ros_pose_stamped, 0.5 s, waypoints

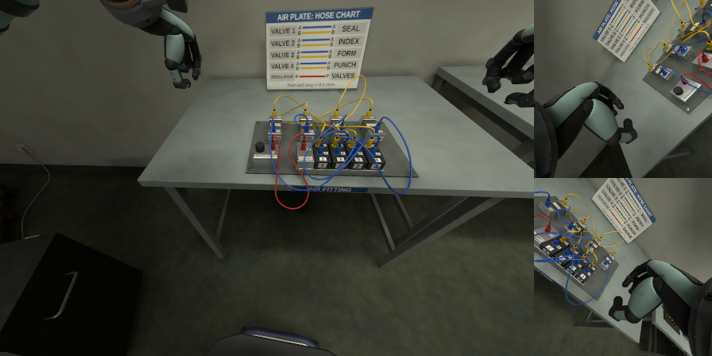R 503 -259 254, 0 -7 -100, 100 0 0, 12, tips 14 22 90, 15 57 92, 6 37 62. L 541 202 251, -1 7 -100, -100 -1 0, 12, tips 14 -22 91, 15 -57 92, 5 -36 62. Base. Head 9 33. Camera 224 13 378, 64 12 -76, 14 -99 -4
right_pose: {position: {x: 0.5031, y: -0.2587, z: 0.2539}, orientation: {x: 0.707, y: 0.707, z: -0.025, w: 0.026}}
right_gripper: {position: 0.0118}
right_thumb: {thumb_x: 0.0143, thumb_y: 0.0224, thumb_z: 0.0904}
right_index: {index_x: 0.0146, index_y: 0.0570, index_z: 0.0916}
right_middle: {middle_x: 0.0056, middle_y: 0.0365, middle_z: 0.0621}
left_pose: {position: {x: 0.5408, y: 0.2019, z: 0.2510}, orientation: {x: -0.709, y: 0.705, z: 0.027, w: 0.023}}
left_gripper: {position: 0.0119}
left_thumb: {thumb_x: 0.0141, thumb_y: -0.0219, thumb_z: 0.0905}
left_index: {index_x: 0.0145, index_y: -0.0566, index_z: 0.0915}
left_middle: {middle_x: 0.0054, middle_y: -0.0363, middle_z: 0.0625}
base: {forward: 0.0000, left: 0.0000, turn_left: 0.000}
head: {pan: 0.148, tilt: 0.581}

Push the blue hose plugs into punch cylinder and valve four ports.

right_pose: {position: {x: 0.5027, y: -0.2584, z: 0.2523}, orientation: {x: 0.707, y: 0.706, z: -0.024, w: 0.026}}
right_gripper: {position: 0.0119}
right_thumb: {thumb_x: 0.0144, thumb_y: 0.0215, thumb_z: 0.0906}
right_middle: {middle_x: 0.0056, middle_y: 0.0373, middle_z: 0.0617}
left_pose: {position: {x: 0.5429, y: 0.2008, z: 0.2504}, orientation: {x: -0.709, y: 0.705, z: 0.027, w: 0.023}}
left_thumb: {thumb_x: 0.0144, thumb_y: -0.0214, thumb_z: 0.0906}
left_index: {index_x: 0.0146, index_y: -0.0566, index_z: 0.0915}
left_middle: {middle_x: 0.0047, middle_y: -0.0364, middle_z: 0.0622}
base: {forward: 0.0001, left: 0.0000, turn_left: 0.000}
